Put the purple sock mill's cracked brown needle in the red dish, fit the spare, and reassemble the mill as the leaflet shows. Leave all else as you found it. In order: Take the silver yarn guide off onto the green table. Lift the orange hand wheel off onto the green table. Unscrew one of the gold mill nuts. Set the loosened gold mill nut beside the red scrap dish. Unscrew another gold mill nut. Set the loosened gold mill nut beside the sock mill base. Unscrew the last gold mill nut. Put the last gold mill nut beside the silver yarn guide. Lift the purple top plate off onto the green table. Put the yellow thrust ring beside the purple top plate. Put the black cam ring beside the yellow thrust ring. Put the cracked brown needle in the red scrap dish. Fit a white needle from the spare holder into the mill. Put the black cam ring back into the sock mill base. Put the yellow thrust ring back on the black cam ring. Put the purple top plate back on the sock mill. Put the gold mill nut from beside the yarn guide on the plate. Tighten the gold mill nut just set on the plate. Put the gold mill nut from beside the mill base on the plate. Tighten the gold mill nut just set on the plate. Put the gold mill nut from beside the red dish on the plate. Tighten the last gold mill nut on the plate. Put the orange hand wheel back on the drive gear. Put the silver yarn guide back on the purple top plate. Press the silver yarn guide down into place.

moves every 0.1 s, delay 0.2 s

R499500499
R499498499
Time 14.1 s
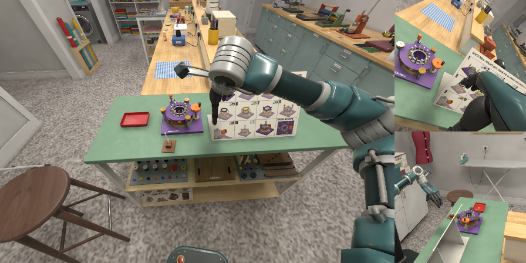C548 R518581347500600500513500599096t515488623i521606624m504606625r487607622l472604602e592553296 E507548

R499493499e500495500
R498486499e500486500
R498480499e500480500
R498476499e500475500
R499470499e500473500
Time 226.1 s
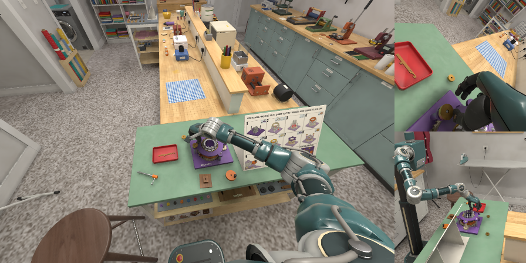C550 R501659365500600500450499586027t512530623i524572625m506572625r490540566l479539560e582605296 E490550

R478498499t506496501
R481498503t505501500
R500493500t503504500
R522487493t501505500
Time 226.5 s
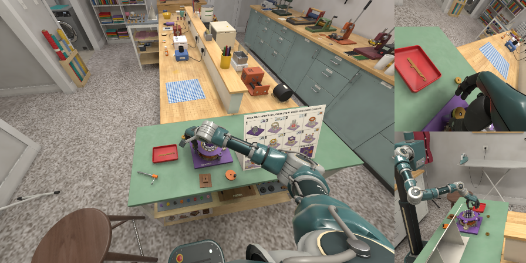C550 R495660362500600500449500586043t514514625i524572625m506572625r490540566l479539560e579607297 E490550

R526487491t499505500
R514494494
hold
hold
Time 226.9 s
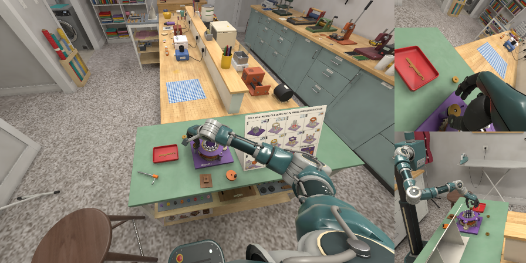C550 R500656360500600500450500586037t516520625i524572625m506572625r490540566l479539560e584605295 E490550

hold
hold
hold
R501499498
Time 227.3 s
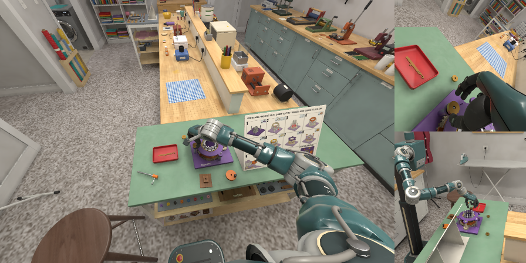C550 R500656360500600500449500586035t515521625i524572625m506572625r490540566l479539560e584605295 E490550

hold
hold
R499500499
hold
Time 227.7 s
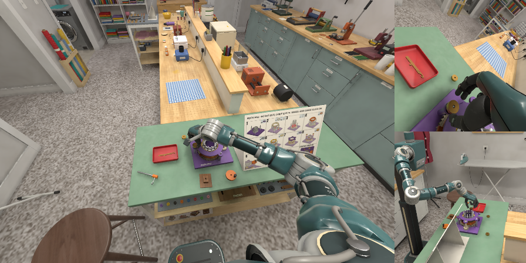C550 R501656360500600500449500586035t515521625i524572625m506572625r490540566l479539560e584605295 E490550

hold
R499499499t500498499i500502500m500502500
R500498499
Rt500498500
R500496500500501500500
R499486500500503500500
R500475501500507500500
R506471508500519499500
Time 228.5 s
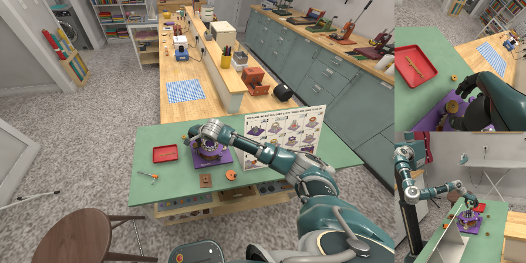C550 R501655360500600500450500586040t515519624i524574625m506574625r490540566l479539560e584605295 E490550

R515474518500533499500e489499510
R523484530500544500500e481502512
R530495539500549500500e475504513
R536507547500551500500e468504514
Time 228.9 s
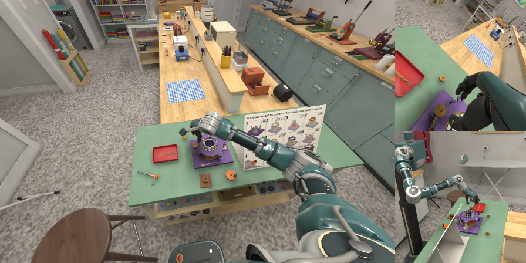C550 R504645364500600500473500596040t515519625i524574625m506574625r490540566l479539560e582603297 E490550

R540515551500549500500
R542523553500540499500
R541531551500530499500
R538539547501517499500
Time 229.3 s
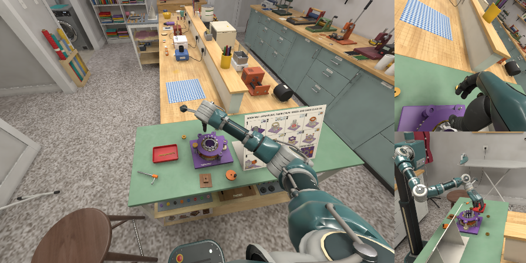C550 R518646382499600500539501592040t515519625i524574625m506574625r490540566l479539560e571605303 E490550

R534544541
R524542528
R514534516
R505521505
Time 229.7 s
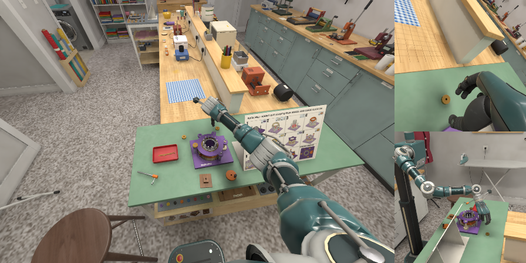C550 R533661401499600499563501578040t515519625i524574625m506574625r490540566l479539560e559603308 E490550

hold
hold
hold
hold
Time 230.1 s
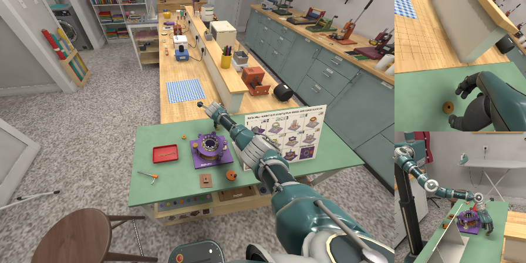C550 R537671405500600500563501578040t515519625i524574625m506574625r490540566l479539560e553602309 E490550

hold
hold
R498499499
hold
hold
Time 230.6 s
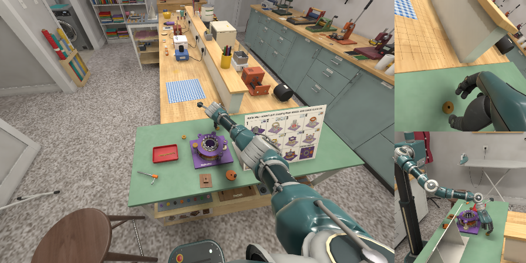C550 R537671405500600500563500578040t515519625i524574625m506574625r490540566l479539560e553603309 E490550

hold
R499506498
R498513499
R497517499
R497515499
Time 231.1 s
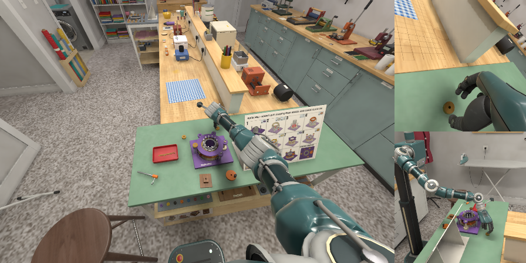C550 R537671406500600500563500578040t515519625i524574625m506574625r490540566l479539560e551602310 E490550

R499514498
R499512498
R500507498
hold
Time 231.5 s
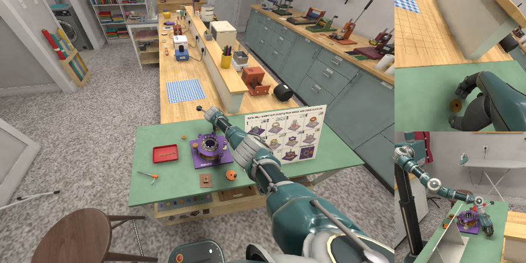C550 R536679406500600500563500578040t515519625i524574625m506574625r490540566l479539560e544602310 E490550

hold
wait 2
Rt500504500i500498501m500498501
Rt500510500i500493501m500492501
Rt500506500i500494500m500495500
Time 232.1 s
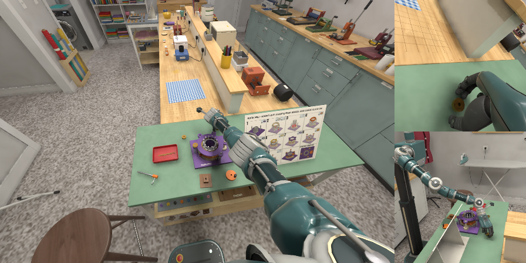C550 R536680406500600500563500578040t515519625i524574625m506574625r490540566l479539560e543602311 E490550

Rt501512497i499494498m500494498r500500499l500500499
Rt502525492i498488496m499489495r500500497l500500497
Rt503535486i498484495m499484493
R499497498t503530488i498485496m499484494r500500497
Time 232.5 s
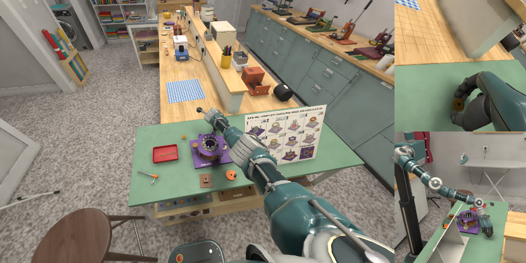C550 R536681406500600500563500578020t516531623i523566624m506567624r490540565l479539558e543602311 E490550

R499490497t502528488r500500497l501501498
R500483497i498484495m500484494l501501498
R500480497r500500497l501501498
R500482498r500501497l500500498
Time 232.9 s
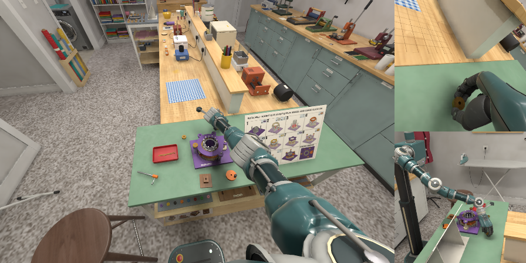C550 R536678406500600500563500578017t516533623i523565625m505566624r490540561l479540556e544602310 E490550

R499487498t502526489i497486495m501485494l500500498
Rt501524490m501486494r500501497l500500498
Rt501522491i497488496m500487495l500501498
Rt501521492m500488495r500501498
